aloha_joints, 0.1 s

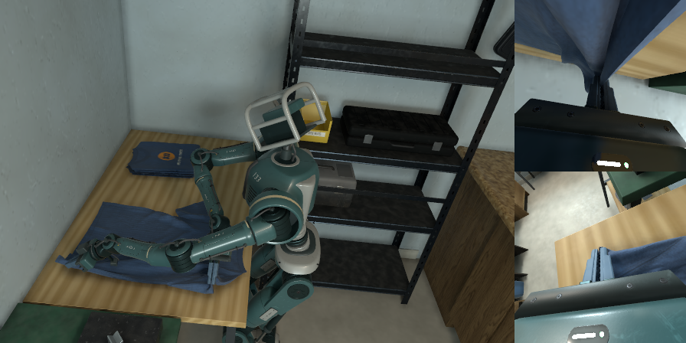R joints 78 -4 -113 107 32 -33 -119, 242 232 860, 1 76 -65, 99 -11 -11, 3. L joints 72 22 -93 49 32 -30 -115, 759 211 851, 82 1 -57, -1 100 0, 3. Torso joints 386. Base. Camera 140 1253 2025, -1 -83 -55, -99 -5 9
[1.252, 0.384, -1.628, 0.852, 0.555, -0.529, -2.008, 0.03, 1.359, -0.065, -1.974, 1.870, 0.551, -0.572, -2.069, 0.03, 0.386, 0.000, 0.000, 0.000]

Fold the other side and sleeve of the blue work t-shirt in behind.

[1.235, 0.380, -1.631, 0.805, 0.563, -0.482, -2.023, 0.03, 1.354, -0.134, -2.013, 1.782, 0.516, -0.526, -2.121, 0.01, 0.386, 0.000, 0.000, 0.000]
